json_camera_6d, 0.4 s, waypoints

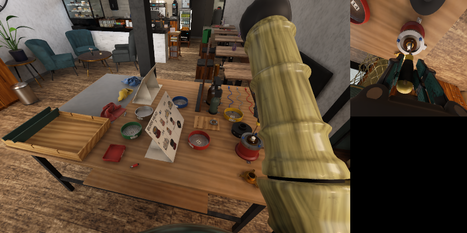R 491 -10 834, -4 97 24, 100 6 -7, 33. Base. Head -16 40. Camera 818, 0 -77 -64
{"arm": {"position": [0.491, -0.010, 0.834], "rotation": [0.077, -0.235, 0.969, 0.996, 0.056, -0.066], "gripper": 0.033}, "base": [0.000, 0.000, 0.000], "head": [-0.278, 0.698]}

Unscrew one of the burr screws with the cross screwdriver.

{"arm": {"position": [0.491, -0.009, 0.833], "rotation": [0.083, -0.501, 0.862, 0.996, 0.059, -0.061], "gripper": 0.000}, "base": [0.000, 0.000, 0.000], "head": [-0.277, 0.697]}
